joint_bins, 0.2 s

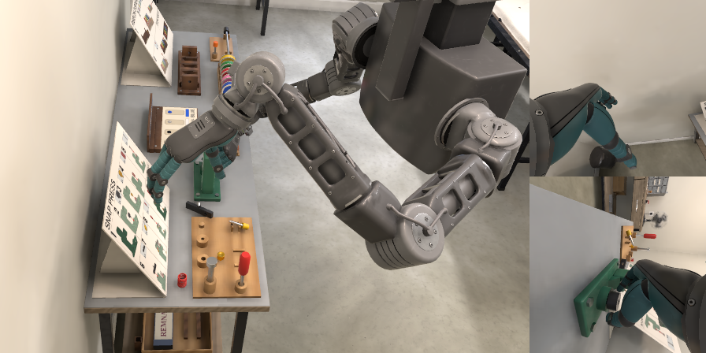R joints -30 28 23 70 -62 61 -3, 303 -507 49, 82 -10 -56, 12 99 0, 30, tips 15 16 124, 15 78 126, 6 43 73, -10 40 66. L joints 83 28 -48 87 51 -102 40, 633 160 642, 0 0 -100, -100 0 0, 96, tips 15 12 123, 21 -106 124, 4 -106 125, -13 -107 122. Torso joints 546. Base. Camera 911 862 1319, -39 -65 -65, -90 42 12

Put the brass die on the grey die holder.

116 126 132 142 130 125 134 78 128 128 128 128 128 128 128 128 128 128 128 128 128 128 128 128 128 128 128 255 128 128 128 128 128 128 128 128 128 128 128 128 128 128 128 128
